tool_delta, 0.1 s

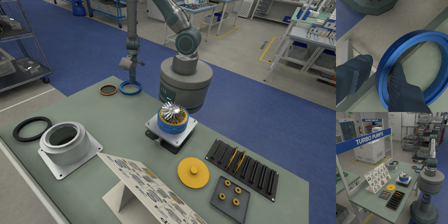R -194 629 934, 0 92 -40, -1 -40 -92, 30. Base. Camera 647, 7 69 72, 100 -10 0

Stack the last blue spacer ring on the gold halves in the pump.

R500500498480500500500 B500500500
